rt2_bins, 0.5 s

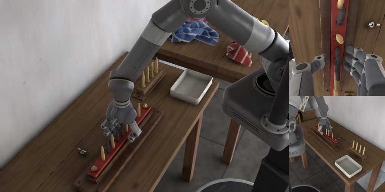R 398 435 902, 3 1 -100, 93 38 3, 52, tips 0 -39 176, 30 36 178, 0 37 178, -30 36 178. Base. Camera -414 982 1965, 58 -47 -66, -62 -78 1

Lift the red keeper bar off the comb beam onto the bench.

0 128 128 127 128 128 128 186 128 135 128 128 122 128 128 122 128 128 122 128 128 128 128
